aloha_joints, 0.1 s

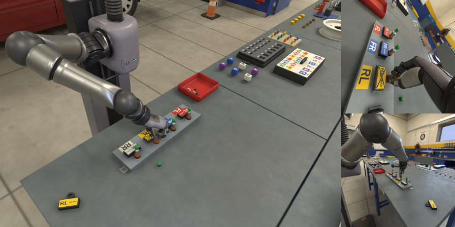R joints 146 55 20 116 134 29 143, 452 -158 905, 0 0 -100, 55 84 0, 9, tips 13 27 105, 20 47 106, 6 49 107, -8 34 56. Torso joints 714. Base. Camera 852 -548 1524, -49 55 -68, 72 69 4
[2.551, 0.964, 0.346, 2.031, 2.339, 0.501, 2.492, 0.11, 0.013, 0.027, 0.105, 0.020, 0.047, 0.106, 0.006, 0.049, 0.107, -0.008, 0.034, 0.056, 0.714, 0.000, 0.000, 0.000]

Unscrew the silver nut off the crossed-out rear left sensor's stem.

[2.403, 1.024, 0.520, 1.933, 2.415, 0.691, 2.211, 0.00, 0.013, 0.037, 0.102, 0.019, 0.044, 0.104, 0.006, 0.044, 0.104, -0.008, 0.034, 0.055, 0.714, 0.000, 0.000, 0.000]
